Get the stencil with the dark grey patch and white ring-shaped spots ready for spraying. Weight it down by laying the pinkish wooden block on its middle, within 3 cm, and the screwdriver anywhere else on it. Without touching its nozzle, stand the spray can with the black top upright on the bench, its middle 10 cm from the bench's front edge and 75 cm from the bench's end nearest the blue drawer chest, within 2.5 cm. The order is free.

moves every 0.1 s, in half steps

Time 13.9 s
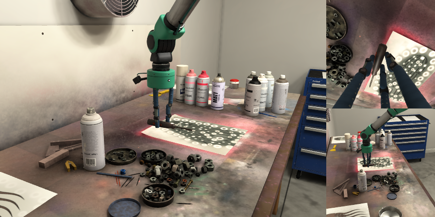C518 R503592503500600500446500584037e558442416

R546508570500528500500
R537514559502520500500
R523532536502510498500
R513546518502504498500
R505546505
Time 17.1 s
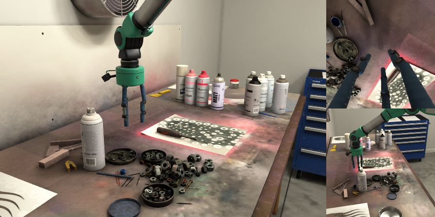C518 R474589499501600500440500580063e543452413

R402496452500478502500
R403496446500476502500
R406496441500476502500
R411494437500478502500
R416496430498478500500
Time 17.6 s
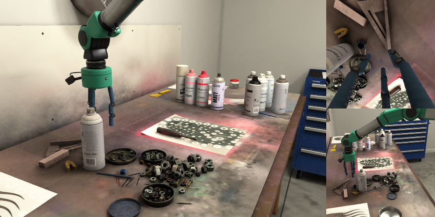C518 R446588483500600500423500563063e530458404

R419496426498478500500
R421496421500480502500
R428494418500482502500
R430496418500484502500
R433504423500486502500
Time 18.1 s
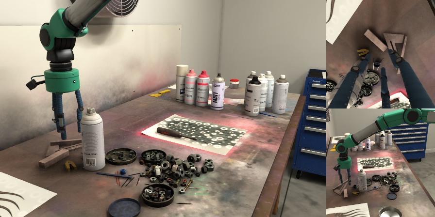C518 R426587464500600500413500549063e519461393

R449524439500492500500
R466540460500496500500
R483546481
R495532493
R500514498
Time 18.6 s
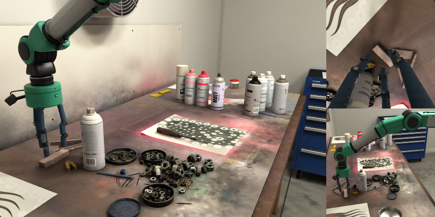C518 R416596452501600501410500544063e513468389

hold
hold
R500498500
R500502500
R500510500
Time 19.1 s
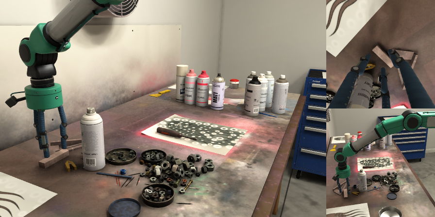C518 R416597452500600500410500544063e513469389

R500520500
R500530500
R500534500
R500530500
R500524500
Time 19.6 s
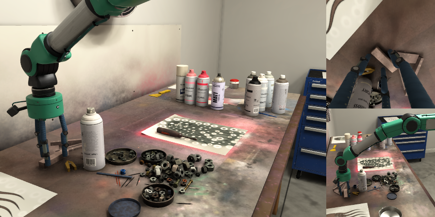C518 R416604452500600500410500544063e512474389

R500512500
hold
hold
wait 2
R502498500500500500465
hold
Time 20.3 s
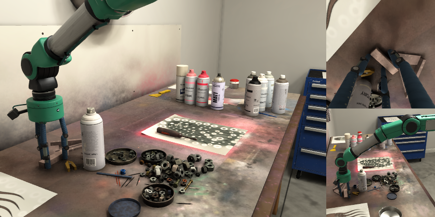C518 R416606452500600500410500544063e512475389

hold
hold
hold
hold
hold
hold
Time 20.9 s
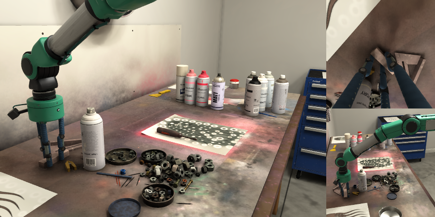C518 R416606452500600500410500544038e512475389

R500500500
hold
R500498500
R500490498
R500480498
R500460500
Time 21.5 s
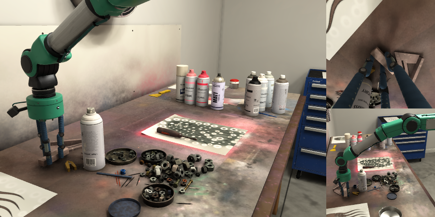C518 R416603452500600500410500544038e512473389

R499444504
R500434510
R501442516
R501458516
R502476512
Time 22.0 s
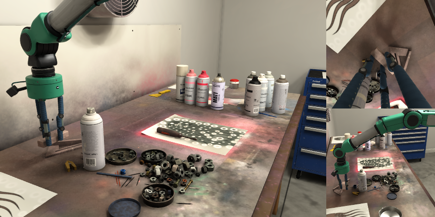C518 R416589455500600500410500544038e514465389

R501490506
hold
hold
hold
R511498508
R523500518
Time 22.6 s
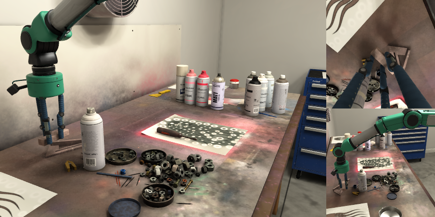C518 R417588456500600501410500544038e515465390

R543500533
R562500544
R574498554
R584498560
R587502562
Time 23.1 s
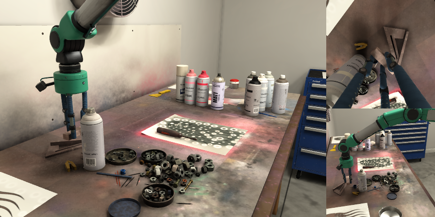C518 R434589468500600500410500544038e524457397

R585500562
R585500562
R585500562
R585500562
R587500562
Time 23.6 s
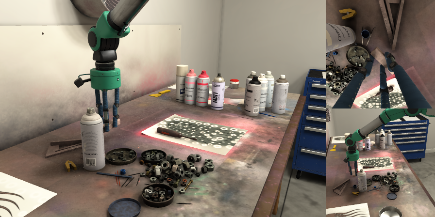C518 R458589486500600500410500544038e536452406

R588502559
R588500557
R591500553
R593502549
R596502546
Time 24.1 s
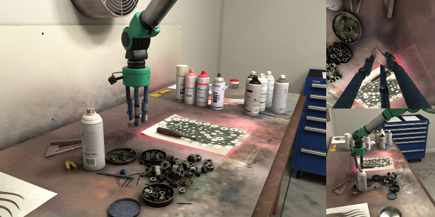C518 R482590501500600500410500544038e549448415

R597500542
R597500538
R600500534
R600500532
R603502528
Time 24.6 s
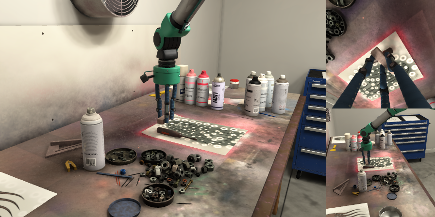C518 R507590510500600500410500544038e563443420

R603500528
R601500524
R588506522
R572518518
R546538513
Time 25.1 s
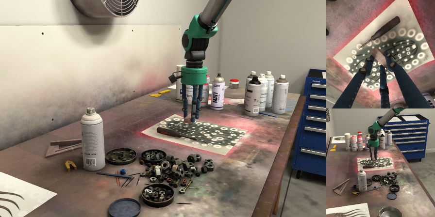C518 R533592516500600500410500544038e576440425

R523554506
R508554501
R500540500500500500500
R500528500
R500520500
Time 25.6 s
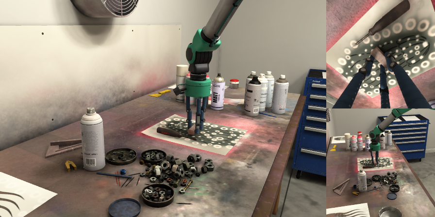C518 R537604518500600500410500544038e576448429

R500508500
hold
hold
hold
R500500498500500500525
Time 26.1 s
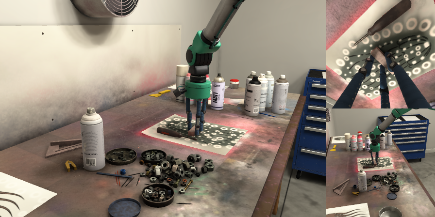C518 R537605518500600500410500544038e576448429

hold
R500500500
hold
hold
hold
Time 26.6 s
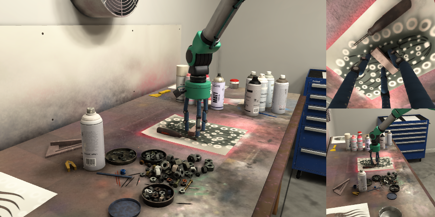C518 R537606518500600500410500544063e576449429

hold
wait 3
R500488500
R502472500
R507444505
R515426510500498500505
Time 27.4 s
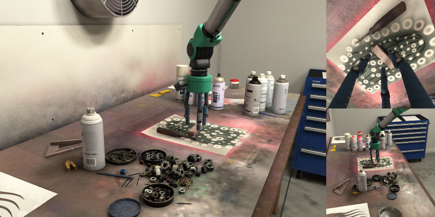C518 R538597519500600500410500544063e577444427

R532420525500490500500
R550424540498480500510
R565434553498472500500
R570444558500468500504
R570452556500466500500
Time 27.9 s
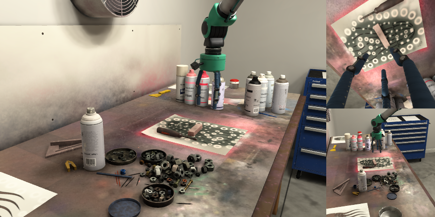C518 R554579531499600500403499522077e586436428

R568452555500464500504
R565456553500464498500
R561458550500464498504
R559460548500464498500
R561458548500464500504
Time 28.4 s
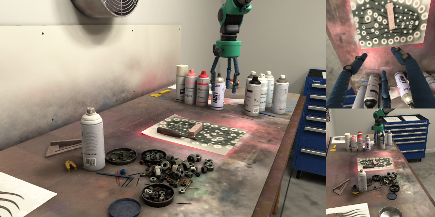C518 R571567545500600500401500488088e596437433

R558460546500464500500
R559462548500464498504
R559464548500464498500
R563468549500464500504
R565474553500464500500
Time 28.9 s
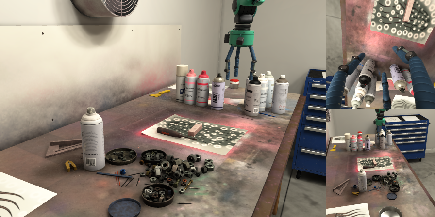C518 R588558558500600499411499454098e605441438

R570480558502464500505
R573486560502464500500
R579492561500466498504
R575500561500472498500
R566506555502478500500
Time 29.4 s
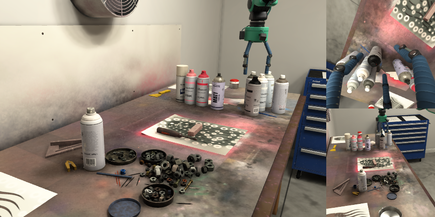C518 R608555574500600499429499429107e615458448

R549504538502486500500
R529502523500492498500
R510502512
hold
hold
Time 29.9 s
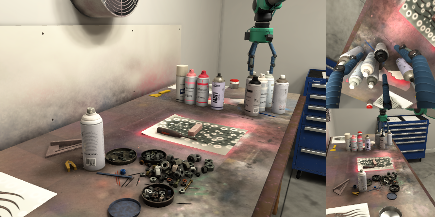C518 R613556579500600499433500426107e618471452

hold
R497510508
R496520514
R496538512
R499548508
